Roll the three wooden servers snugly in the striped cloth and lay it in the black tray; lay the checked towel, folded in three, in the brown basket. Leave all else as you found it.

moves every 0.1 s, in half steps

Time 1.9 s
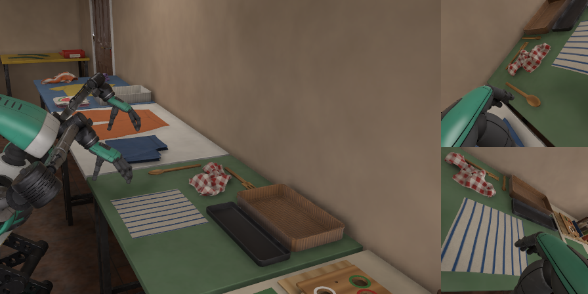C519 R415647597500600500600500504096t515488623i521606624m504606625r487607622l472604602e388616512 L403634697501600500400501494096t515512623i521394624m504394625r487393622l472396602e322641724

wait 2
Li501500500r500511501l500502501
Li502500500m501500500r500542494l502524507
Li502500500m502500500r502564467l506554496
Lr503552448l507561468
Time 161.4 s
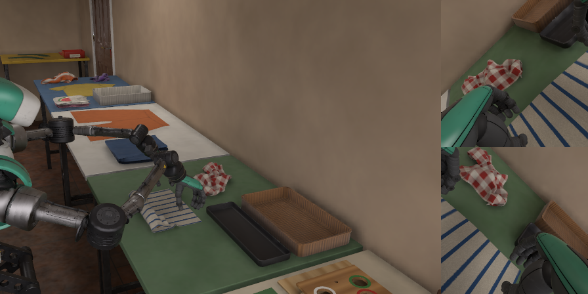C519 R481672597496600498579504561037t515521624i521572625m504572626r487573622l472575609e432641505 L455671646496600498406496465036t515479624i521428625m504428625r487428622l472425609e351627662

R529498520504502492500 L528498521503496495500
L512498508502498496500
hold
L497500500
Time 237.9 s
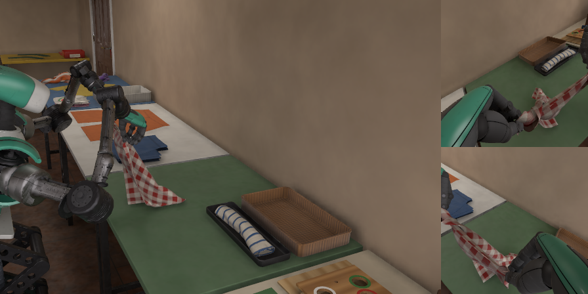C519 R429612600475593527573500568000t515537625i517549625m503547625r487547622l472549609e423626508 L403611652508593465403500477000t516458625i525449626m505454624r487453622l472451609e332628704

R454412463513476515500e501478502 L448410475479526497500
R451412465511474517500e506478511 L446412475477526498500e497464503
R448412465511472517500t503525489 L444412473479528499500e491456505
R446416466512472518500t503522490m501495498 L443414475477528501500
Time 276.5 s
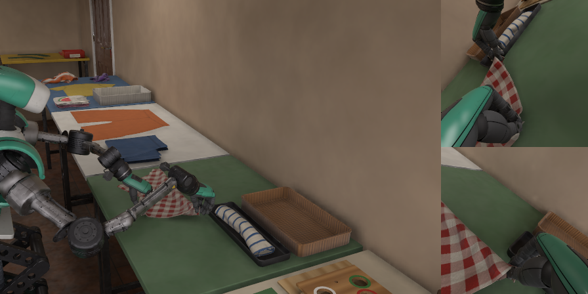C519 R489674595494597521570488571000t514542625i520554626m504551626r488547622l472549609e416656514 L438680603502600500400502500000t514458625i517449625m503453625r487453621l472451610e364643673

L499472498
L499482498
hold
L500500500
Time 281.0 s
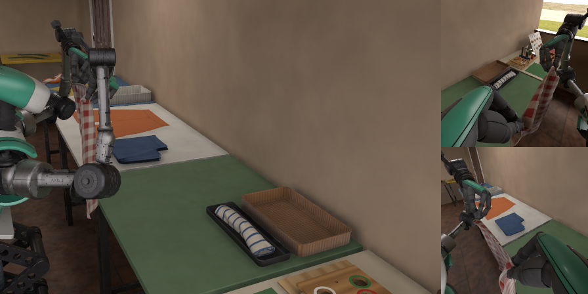C519 R404573585441576526540500592000t514543625i520554627m504552627r488547622l472549609e426614517 L377572638488576436402500519000t514457624i517449626m502452626r487453621l472451609e338613701

hold
hold
hold
hold
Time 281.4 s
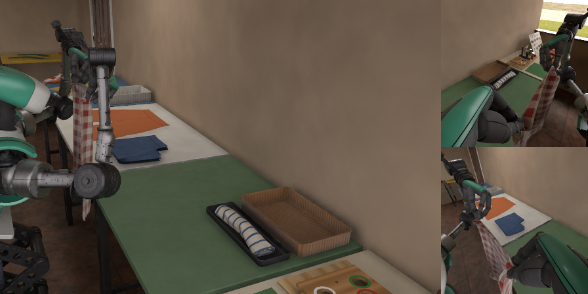C519 R404573585441576526540500592000t514543625i520554627m504552627r488547622l472549609e426614517 L377572638488576436402500518000t514457624i517449626m502452626r487453621l472451609e338613701

hold
hold
hold
hold
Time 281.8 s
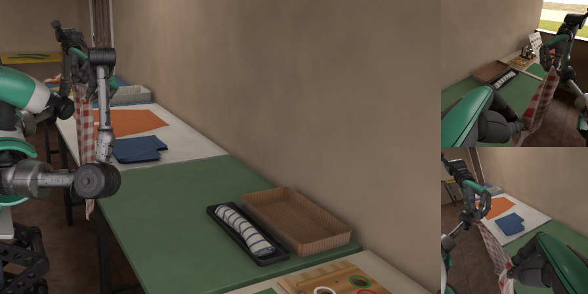C519 R404573585441576526540500592000t514543625i520554627m504552627r488547622l472549609e426614517 L377572638488576436402500518000t514457624i517449626m502452626r487453621l472451609e338613701

hold
hold
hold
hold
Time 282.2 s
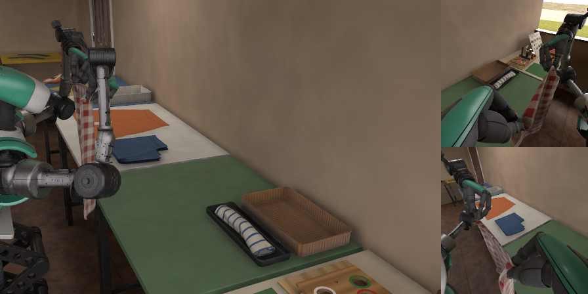C519 R404573585441576526540500592000t514543625i520554627m504552627r488547622l472549609e426614517 L377572638488576436402500518000t514457624i517449626m502452626r487453621l472451609e338613701

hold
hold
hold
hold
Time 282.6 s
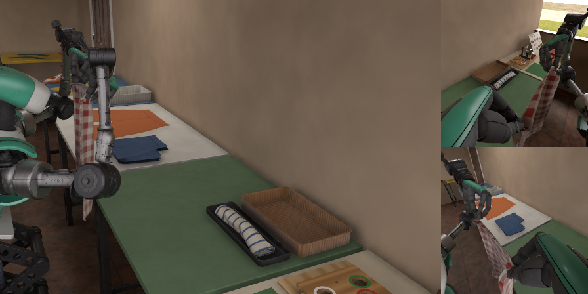C519 R404573585441576526540500592000t514543625i520554627m504552627r488547622l472549609e426614517 L377572638488576436402500518000t514457624i517449626m502452626r487453621l472451609e338613701

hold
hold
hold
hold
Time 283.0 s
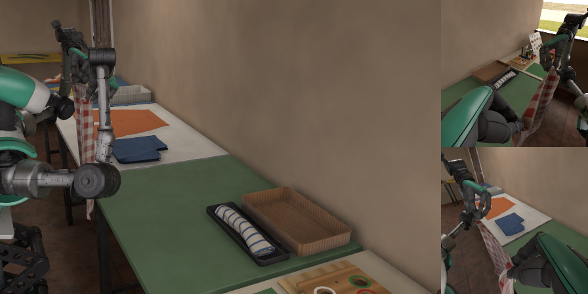C519 R404573585441576526540500592000t514543625i520554627m504552627r488547622l472549609e426614517 L377572638488576436402500518000t514457624i517449626m502452626r487453621l472451609e338613701

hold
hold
R499526498501498502500 L497526500500502500500
R496556495 L494556499
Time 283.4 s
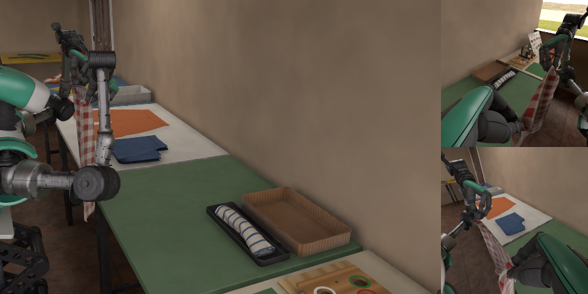C519 R404576585440576526540500592000t514543625i520554627m504552627r488547622l472549609e425616516 L377576638488576436402500519000t514457624i517449626m502452626r487453621l472451609e337615702

R496584495500498503500 L493584501498504501500
R496596495500498503500 L494598502
R506604501499502498500 L505604506501498502500
R518598509496510495500 L517598512507492502500
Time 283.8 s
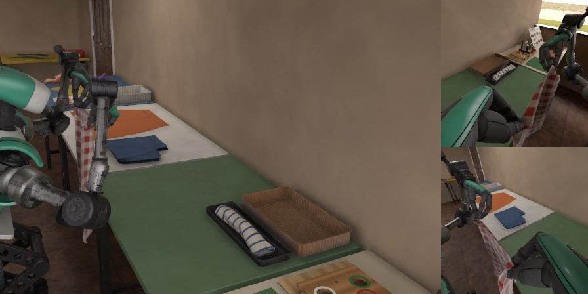C519 R405597585441576526540500591000t514543625i520554627m504552627r488547622l472549609e421630505 L377596639487576437402499519000t514457624i517449626m502452626r487453621l472451609e329630705

R536576519491518489500 L535576520514484501500
R550552526489524483500 L550552526520476499500
R557534531486526480500 L558534530523472499500
R558524533486528480500 L558526530524472501500
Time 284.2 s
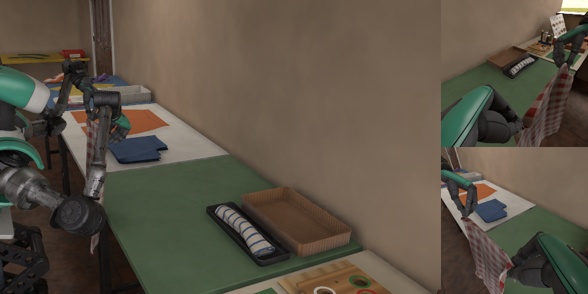C519 R415608591454584528555503583000t514543625i520554627m504551626r488547622l472549609e418632502 L388607644497584446400498502000t514457624i517449626m502453626r487453621l472451609e325633706

R559520534486530480500 L561520530524470501500
R559520534488530482500 L563520529523470499500
R565524538489530480500 L568524532524472498500
R570528541491528479500 L573528536523472497500
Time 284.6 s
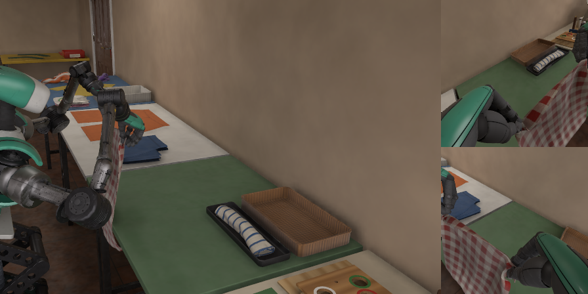C519 R429613598471592528571501570000t514543625i520554627m504551626r488547622l472549609e421629507 L402612652506592461402499482000t514457624i517449626m503453626r487453621l472451609e329629705

R578534545493524479500 L580534540521474493500
R581540548498520481500 L584540542516480492500
R583546548502516483500 L585546544514484489500
R585548547504512483500 L587548543511488488500
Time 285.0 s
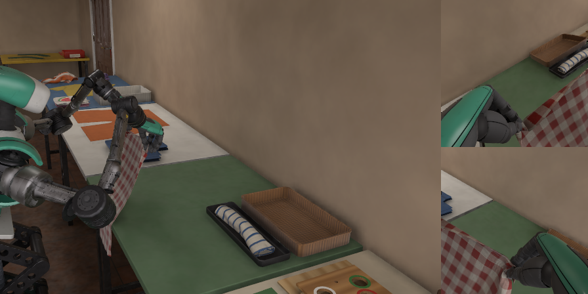C519 R447622607486595528579493561000t514543625i520554627m504551626r488547622l472549609e424631512 L420621661516595473405507469000t514457624i517449626m503453626r487453621l472451609e333630703

R585548547506510485500 L586548541510490487500e509516492
R583550548506510485500 L585550544510490487500
R583550548506510485500 L585548544510490487500
R583550548506510485500 L585550544510492487500
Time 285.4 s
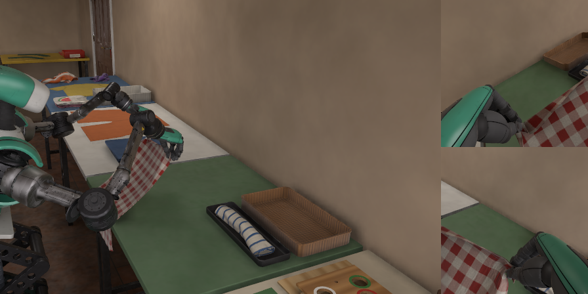C519 R465633617498595532582483555000t514543625i520554627m504551626r488547622l472549609e424636518 L437632670525595481408517464000t514457624i517449626m503453625r487453621l472451609e336634701

R585548547506510485500e504516530 L587550543509492485500
R585550547506510485500 L587550543509490485500
R582548546507510484500 L586550541510490487500
R582550546506510485500 L584548542510490487500
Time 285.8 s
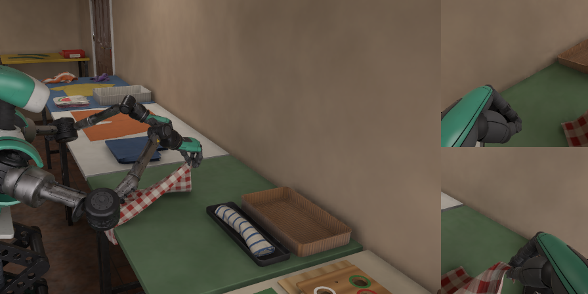C519 R482643626510593535583473549000t514543626i520554626m504550626r488547622l472549609e425639525 L455642680534593489412527460000t513457624i517449626m503455624r487453621l472451609e341638697

R581548545506510485500 L583548541510490487500t502500500i504501500m501495501r500496500l500498500
R575544544506510485500 L579544539510492487500l500496500e534508475
R560536536505508488500 L562536532507494489500
R542524525502506490500 L545524523504494492500t501491497i500506497m500500499
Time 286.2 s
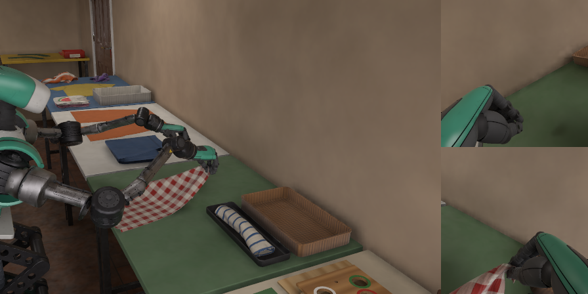C519 R497652634519591536583465544000t514542626i520554626m504550626r488547622l472549609e426643535 L470651687540591495416535458000t515458625i521448626m504450625r487449621l472447609e348640692

R521508513 L523508512503496495500t501491497i499506498m500501499
R507500505 L507500502t501495499i500503499m500500499
R500498500502500499500
Lt501497499
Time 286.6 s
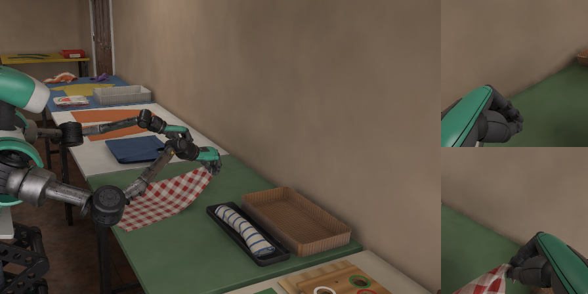C519 R499653635521591536582463543000t514542626i520554626m504550626r488547622l472549609e426643538 L472652688542591497417537457000t515457625i522448626m504450625r487449621l472447609e350641690

Lm500501500
Li499503499
hold
Lt500497499
Li500503499
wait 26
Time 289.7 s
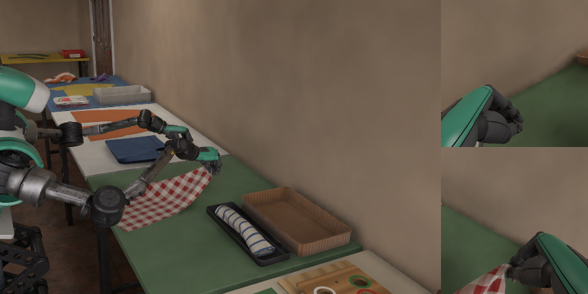C519 R499653635521591537582463543000t514542626i520554626m504550626r488547622l472549609e426643537 L472652688542591497417537457000t515457624i522448626m504450625r487449621l472447610e350641690

R499500483498492501500 L499506483502506509500
R498500466497484503500 L499516467502510519500t500501500i500499500m500497501r500497501l500497500
R499502452495478504500 L499520454505514525500t500511500i501490501m500489501r500492500l499491501
R497504449495476507500e498488457 L497524453504516527500t500520500i501483501m499478503r500481501l499485500
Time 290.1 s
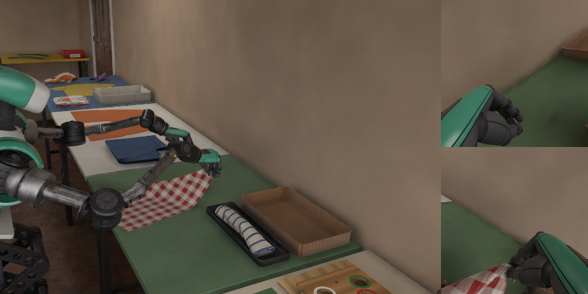C519 R498654628515592536577466554000t514542626i520554626m504550626r488547622l472549609e426643532 L471656681529596497410526465004t514463625i522443627m504444626r487444622l471441610e353639688

R497504449495474507500 L497524453506518529500t500520500i500482500m500484500r500485500l500483500
R497500449494474505500 L496524454506516529500i499487499m500489499
R497504449494474505500 L497524453506516529500m501495498r500493499l501493499
R495502450495474504500 L497524453504516527500t501501500i499498499
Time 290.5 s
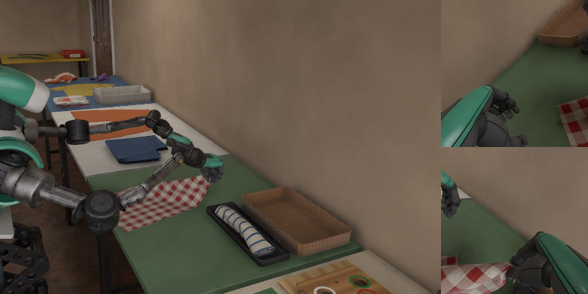C519 R497654617505594534567471568000t514543625i520553626m504551626r488547622l472549609e425641525 L470661672508600498403508476036t514479624i521427626m504428625r487429622l472426609e360635682

R496502457497478505500 L498522457505514525500
R496500464495482504500 L498516466504512520500r500499500
R498500481 L498508481
R499498493500496500500
